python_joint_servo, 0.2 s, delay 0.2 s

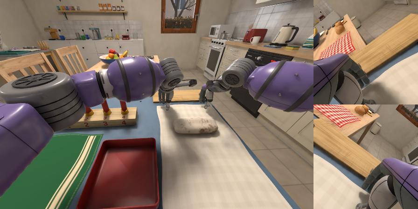R joints 129 55 -86 92 -115 63 -138, 670 -263 29, 3 -1 -100, 100 2 3, 31, tips 15 24 124, 21 69 125, 4 71 125, -13 73 122. L joints 132 5 -91 72 57 -77 72, 670 -75 29, 1 0 -100, -100 -2 -1, 35, tips 15 -22 124, 21 -72 125, 4 -72 125, -12 -73 122. Torso joints 199. Base. Camera 236 -4 334, 82 -4 -57, -5 -100 0
right.servo_j([2.246, 0.952, -1.493, 1.606, -2.014, 1.108, -2.415])
right.gripper.move(0.031)
right.move_thumb(0.015, 0.024, 0.124)
right.move_index(0.021, 0.069, 0.125)
right.move_middle(0.004, 0.071, 0.125)
right.move_ring(-0.013, 0.073, 0.122)
left.servo_j([2.310, 0.094, -1.580, 1.263, 0.993, -1.343, 1.256])
left.gripper.move(0.035)
left.move_thumb(0.015, -0.022, 0.124)
left.move_index(0.021, -0.072, 0.125)
left.move_middle(0.004, -0.072, 0.125)
left.move_ring(-0.012, -0.073, 0.122)
torso.move(0.199)
base.move(0.000, 0.000, 0.000)

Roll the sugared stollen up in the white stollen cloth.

right.servo_j([2.229, 0.953, -1.498, 1.607, -2.029, 1.090, -2.407])
right.gripper.move(0.036)
right.move_thumb(0.015, 0.021, 0.124)
right.move_index(0.021, 0.071, 0.125)
right.move_middle(0.004, 0.072, 0.125)
left.servo_j([2.294, 0.093, -1.586, 1.264, 0.977, -1.334, 1.265])
left.gripper.move(0.036)
